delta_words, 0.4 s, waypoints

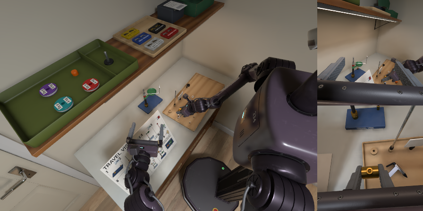R 106 867 572, -49 79 38, 61 0 79, 34. L -73 568 297, 12 8 99, 99 -3 -12, 110. Base. Camera 988, -4 81 58, 100 5 0

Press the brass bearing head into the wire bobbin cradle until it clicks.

R left 126 up 81 away 63 tipnear 1 cw 2 close 34 L right 1 near 1 tipaway 0 B500500500
